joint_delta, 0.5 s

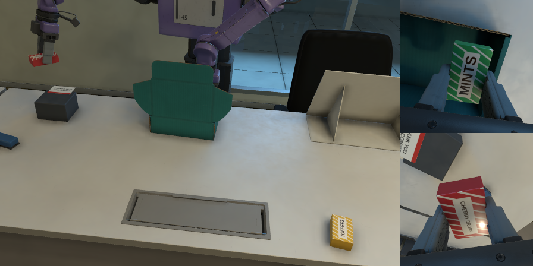R joints 153 56 17 102 -55 -76 86, 524 -424 1006, 20 -16 -97, 62 78 0, 49. L joints 121 24 42 122 -59 -56 100, 360 101 849, -8 -1 -100, -11 99 0, 44. Torso joints 744. Base. Camera 1515 374 1483, -81 -20 -55, -27 96 4

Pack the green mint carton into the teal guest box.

R502500500501501499501498 L410461469445412565504498 B500500500
